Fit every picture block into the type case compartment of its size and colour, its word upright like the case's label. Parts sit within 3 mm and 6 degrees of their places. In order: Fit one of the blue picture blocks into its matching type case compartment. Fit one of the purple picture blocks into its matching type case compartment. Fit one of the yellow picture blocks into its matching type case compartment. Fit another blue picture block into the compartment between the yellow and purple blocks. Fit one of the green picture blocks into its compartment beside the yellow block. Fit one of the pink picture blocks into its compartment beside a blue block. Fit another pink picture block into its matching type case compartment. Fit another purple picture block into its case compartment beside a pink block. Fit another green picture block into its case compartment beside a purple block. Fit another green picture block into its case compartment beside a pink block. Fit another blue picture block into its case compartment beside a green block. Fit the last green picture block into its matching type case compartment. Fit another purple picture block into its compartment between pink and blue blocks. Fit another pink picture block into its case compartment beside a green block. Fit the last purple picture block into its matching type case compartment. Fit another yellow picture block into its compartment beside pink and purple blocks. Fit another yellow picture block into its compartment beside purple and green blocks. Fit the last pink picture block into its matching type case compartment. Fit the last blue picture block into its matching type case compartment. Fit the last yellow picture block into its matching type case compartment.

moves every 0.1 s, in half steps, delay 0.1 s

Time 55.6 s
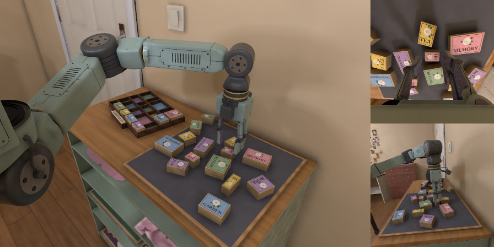C532 R533606393500600500578500438049e445548412

R500520500
R500514500
R500508500500500498478
hold
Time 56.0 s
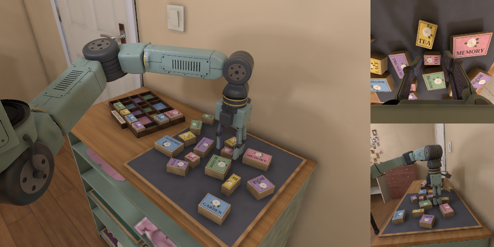C532 R533611393500600500578500438049e445551413

R500500500500500500500
R500500500
hold
hold
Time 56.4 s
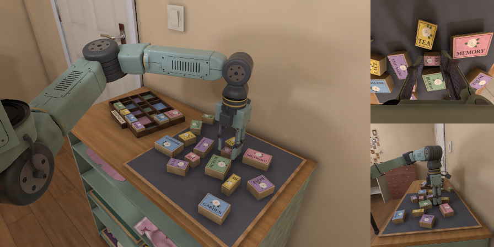C532 R533611393500600500578500438038e445551413

R500496500
R500480500
R500462502
R494450508500506500500
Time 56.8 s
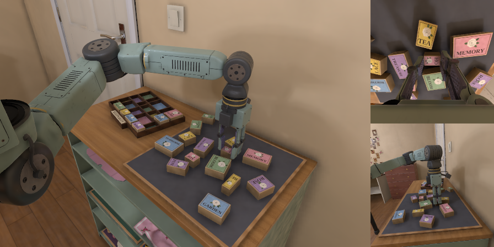C532 R533610393500600500578500438037e445551413

R485450516500516500500
R467458534500530500500
R448468553500540500500
R432482571500548500500
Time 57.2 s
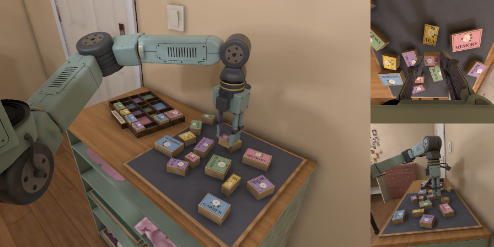C532 R530600397500600500571500429037e441547413

R424494579500550502500
R424502579500548502500
R422502581500550502500
R422500581500550500500
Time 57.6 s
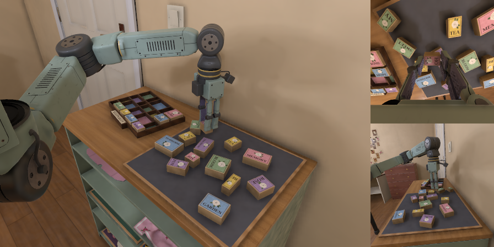C532 R515598412500600500543500410037e425549416

R420500582500550500500
R422500581500550502500e435506494
R424500581500550502500e442492489
R422500581500550502500e444496488
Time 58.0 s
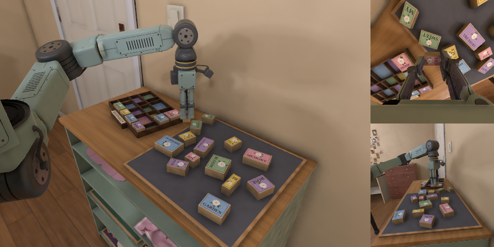C532 R499598429501600500509500400037e411553416

R424500579500550500500
R422500581500550500500
R422500581502550500500
R422500581502550502500e467496489
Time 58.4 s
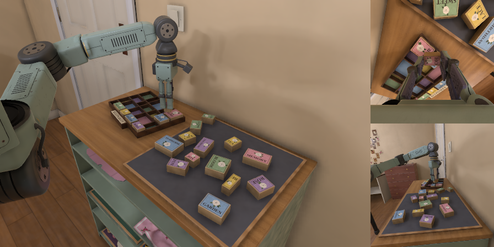C532 R481598448500600499469499405037e398555413

R422502581502550502500e473484488
R424506581500550500500e477494491
R426512578500550500500
R433518568502548500500
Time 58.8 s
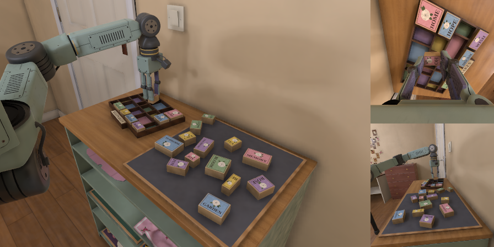C532 R465598465500600499437500422037e394554412

R449520555502544502500
R467518534502532502500
R484518518502518502500
R494512508502508500500
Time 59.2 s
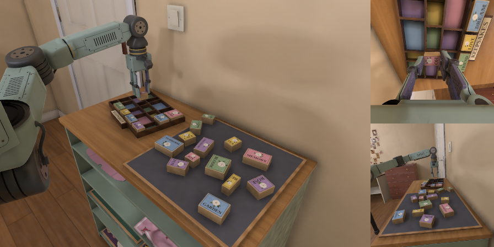C532 R456602475500600500420500440037e393556412

R498508502
hold
hold
hold
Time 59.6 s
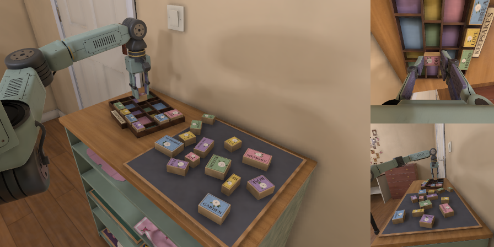C532 R455604476500600500418500443037e392557412

R500510500
R500520500
R500524500
R500520500
R500518500
